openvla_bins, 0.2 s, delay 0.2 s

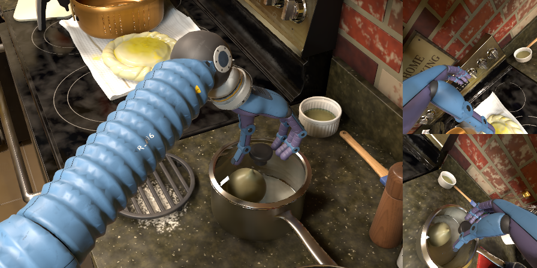R 96 30 934, 4 77 63, 94 -24 24, 60, tips 15 4 144, 23 78 143, 6 79 142, -10 79 138. L -26 -385 1134, 2 76 65, -91 28 -30, 116, tips 15 27 139, 23 -111 142, 6 -111 142, -10 -112 137. Camera 1688, -2 -76 -65

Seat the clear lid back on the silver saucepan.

112 108 108 128 128 128 196 128 123 129 128 133 128 128 133 128 128 133 128 128 128 128 128 128 128 255 128 128 128 128 128 128 128 128 128 128 128 128
